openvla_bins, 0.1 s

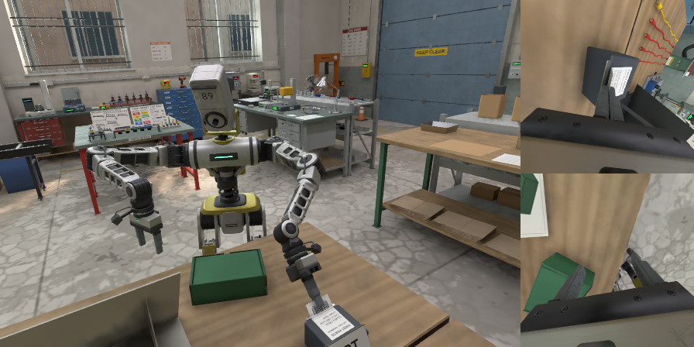R -368 242 1029, 5 94 34, -82 -15 55, 82. L 158 351 837, 39 86 -34, 32 -47 -82, 0. Base. Camera 1541, -5 -94 -34

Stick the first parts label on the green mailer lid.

128 128 128 128 128 128 191 127 122 128 128 128 128 0 128 128 128
